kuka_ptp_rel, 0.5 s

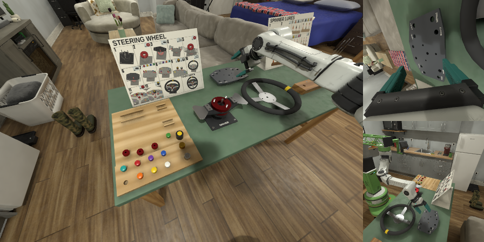R joints 61 81 -85 63 79 -52 -88, 1015 -387 97, 63 1 -78, -78 0 -63, 94. Torso joints 383. Base. Camera 512 166 442, 58 -24 -78, -39 -92 0

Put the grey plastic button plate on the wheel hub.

PTP_REL {A1 -1.37, A2 -1.30, A3 0.45, A4 -3.52, A5 0.38, A6 1.68, A7 -2.94}
